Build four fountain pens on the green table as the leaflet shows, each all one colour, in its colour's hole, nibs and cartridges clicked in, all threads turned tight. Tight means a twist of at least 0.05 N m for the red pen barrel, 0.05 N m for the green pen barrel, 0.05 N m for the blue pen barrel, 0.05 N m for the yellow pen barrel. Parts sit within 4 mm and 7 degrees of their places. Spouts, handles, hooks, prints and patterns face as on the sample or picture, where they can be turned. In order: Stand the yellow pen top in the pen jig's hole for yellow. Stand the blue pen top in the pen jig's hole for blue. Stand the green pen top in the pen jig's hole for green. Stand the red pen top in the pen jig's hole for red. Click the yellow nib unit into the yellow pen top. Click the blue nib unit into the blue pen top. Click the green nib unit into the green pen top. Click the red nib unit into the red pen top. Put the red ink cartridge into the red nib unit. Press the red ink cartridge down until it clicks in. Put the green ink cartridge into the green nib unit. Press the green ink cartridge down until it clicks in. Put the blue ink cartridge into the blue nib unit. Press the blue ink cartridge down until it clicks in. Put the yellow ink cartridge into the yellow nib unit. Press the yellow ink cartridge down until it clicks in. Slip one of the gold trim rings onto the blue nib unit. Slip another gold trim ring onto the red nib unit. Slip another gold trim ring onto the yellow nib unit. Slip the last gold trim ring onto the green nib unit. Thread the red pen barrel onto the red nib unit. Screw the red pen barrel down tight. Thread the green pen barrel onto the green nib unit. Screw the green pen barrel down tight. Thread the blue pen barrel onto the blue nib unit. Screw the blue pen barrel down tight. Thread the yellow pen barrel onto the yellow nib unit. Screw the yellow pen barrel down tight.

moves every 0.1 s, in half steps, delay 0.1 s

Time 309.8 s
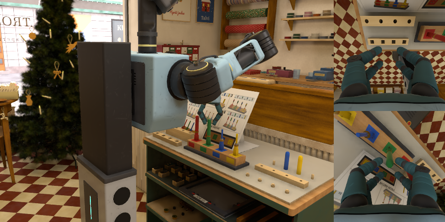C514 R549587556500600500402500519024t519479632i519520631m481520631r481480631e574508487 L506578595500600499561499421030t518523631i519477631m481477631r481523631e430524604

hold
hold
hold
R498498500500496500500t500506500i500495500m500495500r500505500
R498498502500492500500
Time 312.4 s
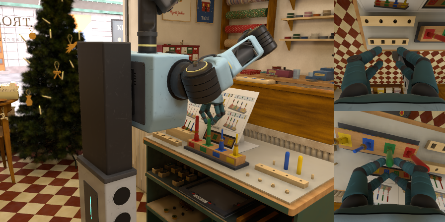C514 R551587555500600500424500565016t518484630i519517631m481508628r481491628e573505487 L506578595500600499561499421030t518523631i519477631m481477631r481523631e430524604

R503454496502496500500t500493501i500506501m500513503r500488503
R509446493502488500500i500503500m500509502r500492502
R523456483500468500500
R542472474500446500500r500497501
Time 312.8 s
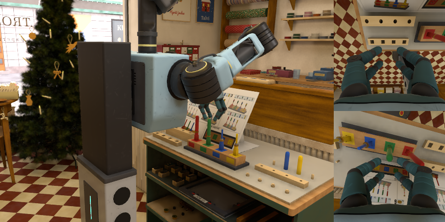C514 R552580555500600500421500562032t518476631i519524631m481522631r481479630e574502484 L506578595500600499561499421030t518523631i519477631m481477631r481523631e430524604

R565488459500420500500m500502500
R583496448500398500500
R597500436500382498500
R599500430500372498500
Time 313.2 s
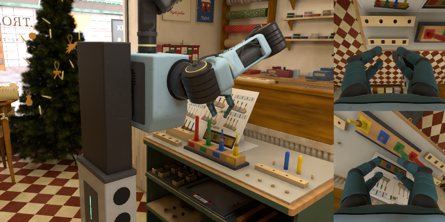C514 R563578548500600501402499519032t518476631i519524631m481524631r481477631e581505474 L506578595500600499561499421030t518523631i519477631m481477631r481523631e430524604

R602500424500368498500
R605500421498366498500
R607500417498366498500e529526413
R610500413498366498500e523524412
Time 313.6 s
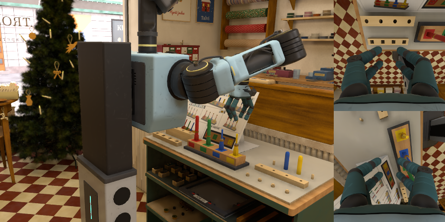C514 R580578536500600501416500446032t518476631i519524631m481524631r481477631e588510459 L506578595500600499561499421030t518523631i519477631m481477631r481523631e429524604

R613498410500366498500e517524414
R615500408498368498500
R610510413498378498500
R600524424498390498500
